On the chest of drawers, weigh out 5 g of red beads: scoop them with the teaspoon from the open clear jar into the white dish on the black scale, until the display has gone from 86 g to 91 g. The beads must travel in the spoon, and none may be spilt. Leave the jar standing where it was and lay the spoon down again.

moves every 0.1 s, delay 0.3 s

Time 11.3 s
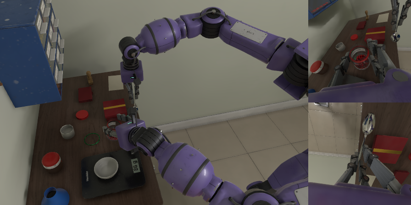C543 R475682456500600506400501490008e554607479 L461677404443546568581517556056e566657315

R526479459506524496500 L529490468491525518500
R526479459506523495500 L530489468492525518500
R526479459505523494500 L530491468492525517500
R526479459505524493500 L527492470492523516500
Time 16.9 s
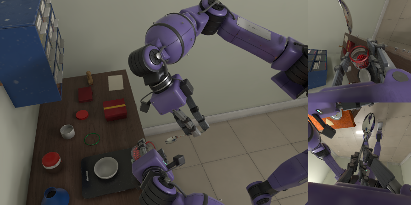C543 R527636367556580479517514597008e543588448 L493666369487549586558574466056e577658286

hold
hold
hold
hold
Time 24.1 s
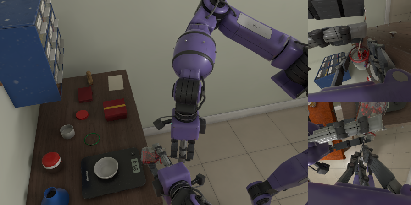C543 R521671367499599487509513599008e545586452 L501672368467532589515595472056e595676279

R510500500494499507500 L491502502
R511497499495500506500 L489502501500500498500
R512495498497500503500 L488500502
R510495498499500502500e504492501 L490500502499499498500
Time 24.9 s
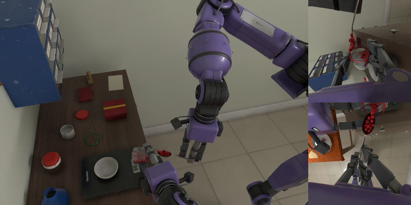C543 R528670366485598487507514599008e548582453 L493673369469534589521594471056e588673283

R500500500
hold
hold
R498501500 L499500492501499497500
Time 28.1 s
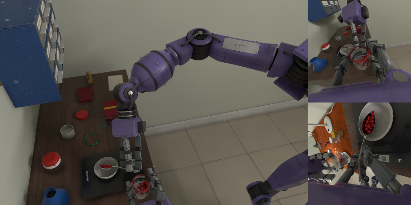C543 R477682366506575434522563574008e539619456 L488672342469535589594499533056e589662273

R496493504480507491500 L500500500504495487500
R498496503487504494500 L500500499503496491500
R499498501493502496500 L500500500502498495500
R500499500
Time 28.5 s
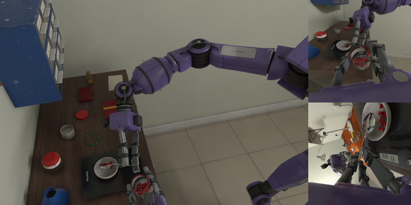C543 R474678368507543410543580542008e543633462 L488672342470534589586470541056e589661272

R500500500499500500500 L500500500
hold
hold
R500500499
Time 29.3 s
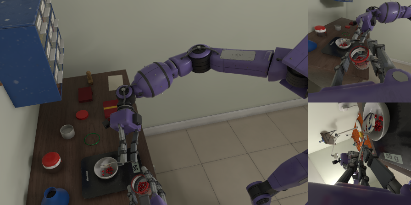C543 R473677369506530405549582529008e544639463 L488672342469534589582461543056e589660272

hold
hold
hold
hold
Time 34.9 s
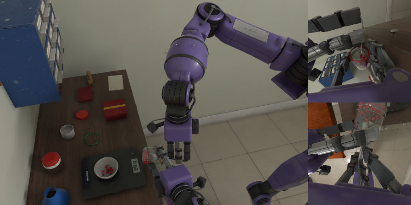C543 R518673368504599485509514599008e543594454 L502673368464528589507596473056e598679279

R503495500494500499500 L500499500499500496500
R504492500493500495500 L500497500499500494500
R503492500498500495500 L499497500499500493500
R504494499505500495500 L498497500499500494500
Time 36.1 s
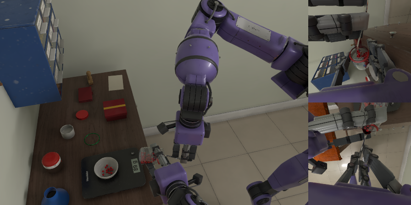C543 R523671367495600495507505600008e544588450 L499672368468532589517594472056e593675280

R511495498499499503500 L490501502499500498500
R509495499 L491501501
R505496499501500501500 L494500500
R503498500 L497500500
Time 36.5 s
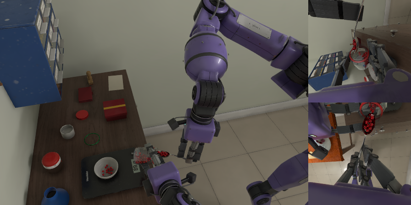C543 R527670366487598487507514599008e546588455 L495673369468533589520594472056e589674282

hold
L500500500500500499500
hold
hold
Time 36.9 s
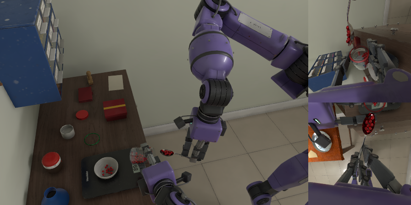C543 R530669366485598488506513599008e546586455 L492673369469534589521593471056e587672284

hold
R498500500 L499499492501499498500
R495501500 L497498483502497494500
R491503499 L496498472504496490500
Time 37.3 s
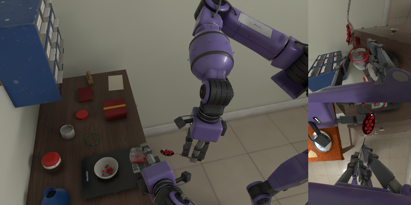C543 R530668366485598488506513599008e546586455 L492673369469535589522593471056e587672284

R486504499 L495498465505495487500
R481506500499501501500e499501498 L496499469505495487500
R477508500e498503498 L497499478504495488500
R474508500 L498499487503496490500
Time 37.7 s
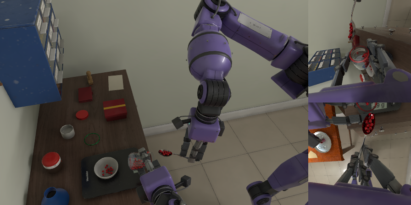C543 R528669366485598488506513599008e546587455 L491673362469534589531592475056e588671281

R471509500 L498499491502497491500
R470509500 L499500493503497492500
R471509500 L499500494503497492500
R471508500 L499500494503497492500
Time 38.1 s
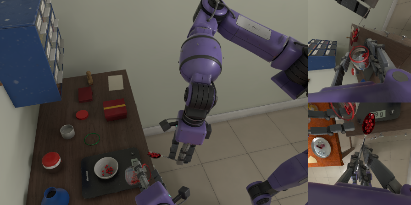C543 R518672366484598487507514599008e545589453 L490672351469534589549586484056e589669278

R471509500 L499499493503497492500
R471509500e495507491 L500500493503496492500
R471509500e495507490 L499499493503497492500
R471508500e494508488 L499499493503497492500
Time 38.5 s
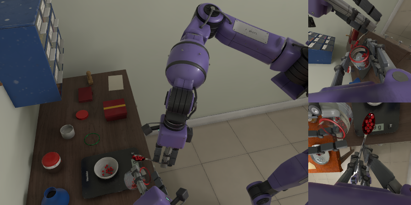C543 R505676366485598487507514599008e542594450 L489672348469534589560579490056e589668277

R471509500 L499500494502497492500
R472509500499500500500 L499501494503496491500
R474508500498500499500 L499500494504496489500
R479506500493500497500 L499500495505495485500
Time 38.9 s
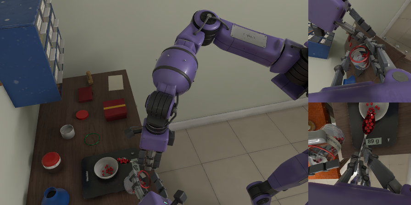C543 R491680366485598487507514599008e539598445 L489672345469534589570571497056e589666276

R486505500487500495500 L500499497506492480500
R492502503480500492500 L500500499508490475500
R497499503475500490500 L500499500510489472500
R497497503474502489500 L500500500510489473500
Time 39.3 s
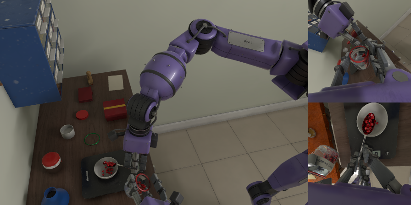C543 R480684365488598482507518598008e537604442 L488672343469534589582557506056e589665275

R497494501474504488500 L500500500509490475500
R497492501473506488500 L499499500508492478500
R496490502473508488500 L499499500506493481500
R495490503473509487500 L500500500506493481500
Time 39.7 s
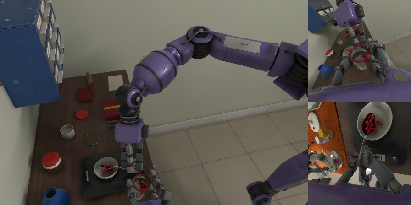C543 R478684366501587451513549586008e538615452 L488672342469534589595518526056e590663273

R494490504474508487500 L501501499506493482500
R494492504476507489500 L500501499505494484500
R495493504480506491500 L500500500505495487500
R498496503487504494500 L500500500503496491500
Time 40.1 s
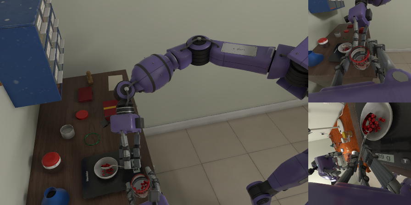C543 R476680367508559420533574558008e541629460 L488672342469534589591484538056e589661272

R500498501493502497500 L501500500501498496500
R500499500497501498500
L500500500500500499500
hold
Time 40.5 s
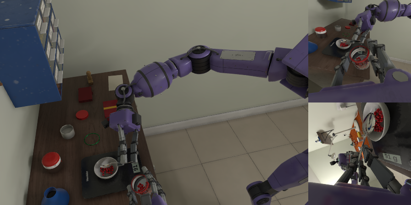C543 R473677369507532406548582532008e544640463 L488672342469535589582463543056e590660271

L500500500
hold
hold
hold
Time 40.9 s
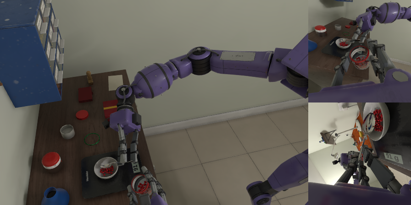C543 R473677369506530405550582529008e544641463 L488672342469535589581462543056e589660271

hold
hold
hold
hold
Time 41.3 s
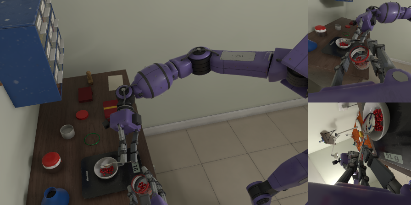C543 R473677369506530405550582529008e544641463 L488672342469535589582462543056e589660271

hold
hold
hold
hold
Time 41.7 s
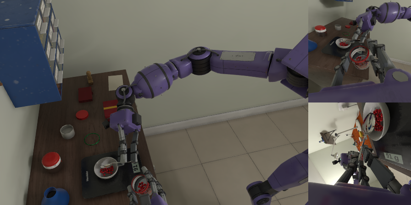C543 R473677369506530405550582529008e544641463 L488672342469535589582462543056e589660271

hold
hold
hold
hold
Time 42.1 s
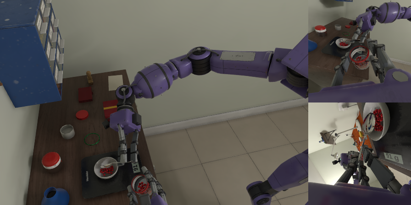C543 R473677369506530405550582529008e544641463 L488672342469535589582462543056e589660271

R501498499505498503500
R503497498511496506500
R505494496519493510500
R507493497526490513500e491456491
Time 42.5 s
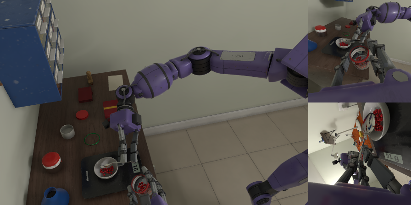C543 R473677369506530405550582529008e544641463 L488672342469535589582462543056e589660271

R506491503528487514500
R505492512526483513500
R502495526521478511500
R499497539516473508500 L499500501
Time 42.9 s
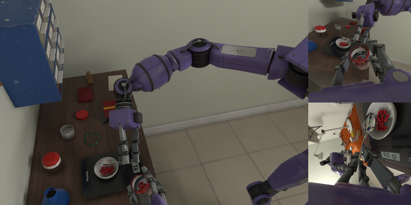C543 R475675368509550414537579550008e542628461 L488672342469535589582462543056e589660271

R498499548513470506500 L496501507499499501500
R498500552511469505500 L492501516498498502500
R498501553509468506500 L487501529496496503500
R498502553509468507500 L483502539494495504500
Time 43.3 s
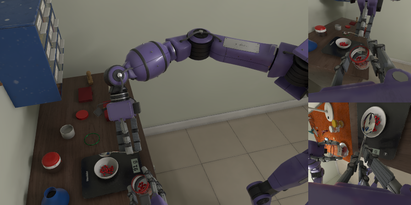C543 R476672377517579441503559581008e538617453 L488672342469535589582462543056e589660271

R497504554508468508500 L480503544493494505500
R497505553507468508500 L478503546493494505500
R497507553505468509500 L477502548493494505500
R496508553504468510500 L478502548493493505500
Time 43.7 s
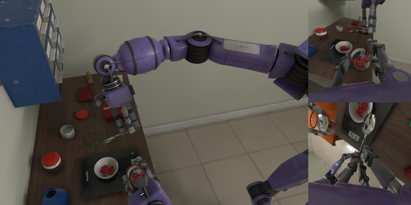C543 R475672403531590470454542578008e536615446 L482673354463539585581468550056e585659276

R496510554502469511500e512491533 L478503548493493505500
R496510552501469511500e515492536 L478503547493494505500
R496510551500469511500 L478503547493494505500
R496512550498470510500 L477502546493493505500
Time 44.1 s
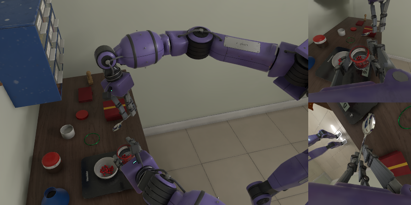C543 R473675426526596493417526549008e538613452 L472674375453544576578480560056e575655287

R496514548497472510500 L478505545493493504500
R496517543497474509500 L479507541494494504500
R497522532498480507500 L481513533496496503500
R498527519499488504500 L484519524497498502500
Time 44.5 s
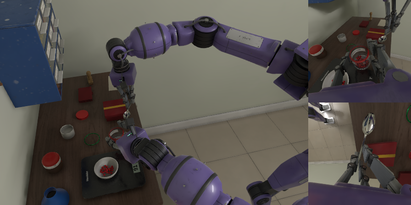C543 R471679449511599502401511504008e546611468 L462676396443548567573492568056e565649304

R499528508500494502500 L487523515
R499526502 L491521508
R500518500500500500500 L495516503500499500500
R501510499 L498510501
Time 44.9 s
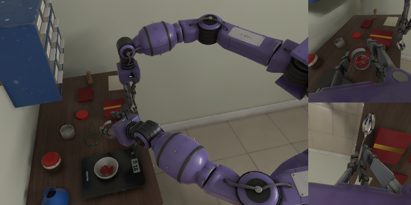C543 R470689464500600500404500474008e552615478 L454681411438550560569500572056e561647324

R501504499 L500505500
R500501500 L500503499
hold
hold
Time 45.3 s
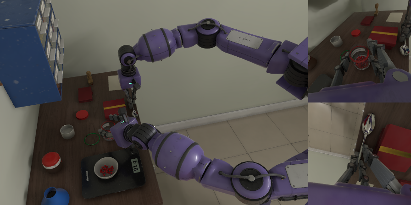C543 R469698465499600500404500472008e551618478 L451688414437550560569500573056e561649331

hold
hold
R500501500500500500514 L500500500500500500531
hold
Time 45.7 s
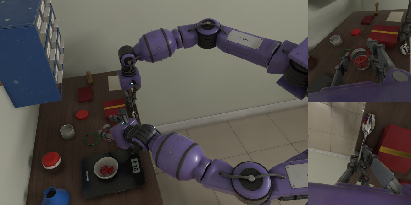C543 R470698465499600500404499472008e551618478 L451689413437550559569500573056e561650331

hold
hold
hold
hold
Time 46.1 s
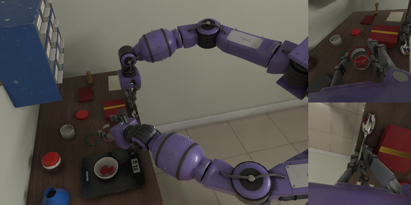C543 R470698465499600500404499472009e551618478 L452689413437550559569500573064e561650331

hold
hold
R500498500 L502498498
R501492501 L506495494
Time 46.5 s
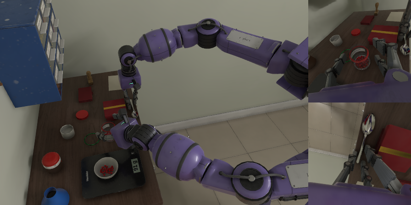C543 R470698465499600500404499472021e551618478 L452689413437550559569500573087e561650331

R504481504 L512491488
R508472508 L518487483
R514466513 L524482478
R519463518 L527478475
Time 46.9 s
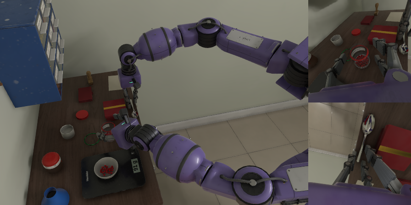C543 R470695465499600500404499472022e552618478 L453687412437550559569500573087e561650328

R521465521 L527478475
R521470521 L524481478
R519478517 L518486484
R514485513 L511491490
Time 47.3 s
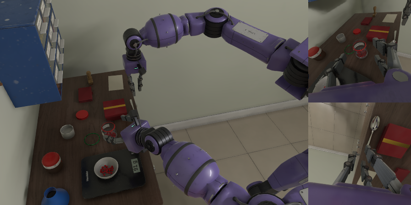C543 R477680472499600500404499472022e559610485 L464679401436550559568501573087e564648309

R506493507 L505496495
R501498502
hold
hold
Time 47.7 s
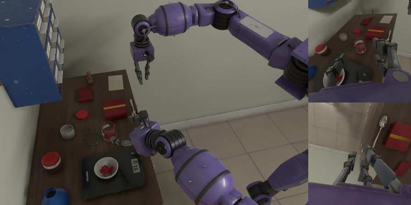C543 R484671478499600500404499472022e567605492 L471674395437550559569501573087e567647297

hold
hold
hold
hold
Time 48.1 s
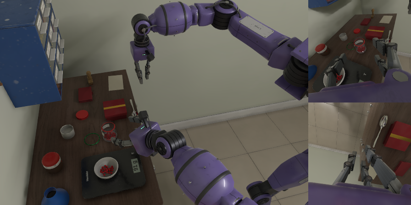C543 R484671479499600500404499472022e568605492 L471674395437550559569500573087e568647296

hold
hold
hold
hold
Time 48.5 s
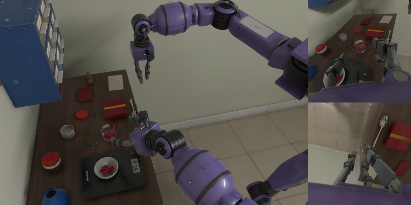C543 R484671479499600500404499472022e568605492 L471674395437550559569500573087e567647296

hold
hold
hold
hold
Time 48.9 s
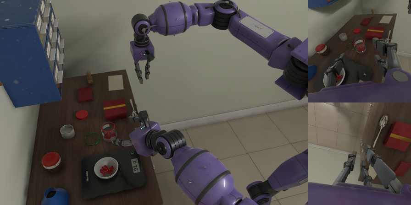C543 R484671479499600500404499472022e567605492 L471673395437550559569500573087e567647296

done
